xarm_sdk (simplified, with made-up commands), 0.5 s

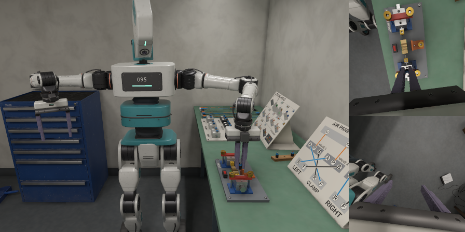R 345 -369 209, 0 0 -100, 44 -90 0, 100. L 446 439 113, 0 0 -100, 0 100 0, 13. Base. Camera 1342 191 602, -96 -2 -29, -2 100 -2
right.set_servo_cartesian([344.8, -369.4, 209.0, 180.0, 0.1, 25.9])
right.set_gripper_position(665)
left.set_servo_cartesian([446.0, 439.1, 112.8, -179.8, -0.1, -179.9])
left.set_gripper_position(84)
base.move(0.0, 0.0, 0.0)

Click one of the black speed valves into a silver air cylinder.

left.set_servo_cartesian([446.0, 439.0, 98.7, -180.2, -0.5, -179.9])
left.set_gripper_position(1)
base.move(-0.2, 0.0, 0.0)
